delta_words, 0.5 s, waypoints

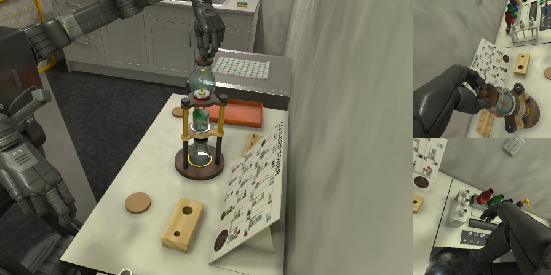R -273 461 373, 0 100 0, 83 0 -56, 69, tips 16 5 124, 21 90 125, 4 89 125, -10 40 66, -21 39 60. L 5 352 881, -3 100 0, -47 -1 88, 13, tips 14 -34 125, 23 -63 123, 5 -62 120, -10 -40 66, -21 -39 59. Base. Camera 803, 3 61 79, 100 -4 0

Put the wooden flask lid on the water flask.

R right 0 tipaway 0 close 1t500500500m500499501r500500500l500500500 L left 1 up 1 near 1 tipaway 4 tipleft 1 close 13t501488497i499504499m500505498r500500500l500500500 B500500500
